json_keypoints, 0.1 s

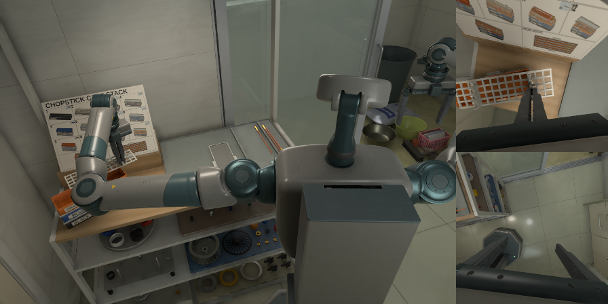R 469 -377 278, 0 0 -100, 0 -100 0, 128. L 367 747 179, 5 7 -100, 66 -75 -2, 5. Base. Camera -570 186 951, 78 11 -61, 8 -99 -7
{"right": {"points": [469.0, -377.4, 398.1, 468.7, -303.3, 278.1, 468.7, -451.3, 278.0]}, "left": {"points": [360.1, 738.2, 298.6, 374.9, 737.2, 178.8, 358.2, 756.1, 179.3]}, "base": [0.0, 0.0, 0.000]}

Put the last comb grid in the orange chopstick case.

{"right": {"points": [468.8, -377.4, 398.3, 468.7, -303.3, 278.3, 468.7, -451.3, 278.2]}, "left": {"points": [323.0, 782.8, 271.6, 335.3, 786.2, 151.9, 321.3, 800.5, 152.5]}}
